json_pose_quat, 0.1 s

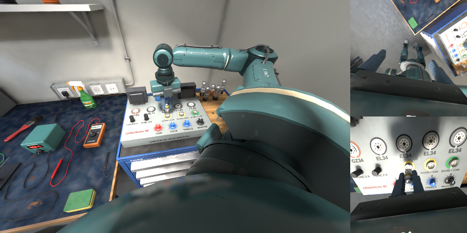R 377 -348 124, 0 0 -100, -53 -85 0, 19. L 360 142 490, 0 0 -100, 0 -100 0, 110. Base. Head -49 44. Camera 82 -62 457, 46 -54 -70, -76 -65 0
{"right": {"position": [0.377, -0.348, 0.124], "rotation": [0.001, 0.962, -0.274, 0.001], "gripper": 0.019}, "left": {"position": [0.360, 0.142, 0.490], "rotation": [0.000, 1.000, 0.001, 0.001], "gripper": 0.110}, "base": [0.000, 0.000, 0.000], "head": [-0.863, 0.775]}

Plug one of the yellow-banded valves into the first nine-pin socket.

{"right": {"position": [0.377, -0.348, 0.120], "rotation": [0.001, 0.961, -0.278, 0.001], "gripper": 0.000}, "head": [-0.860, 0.774]}
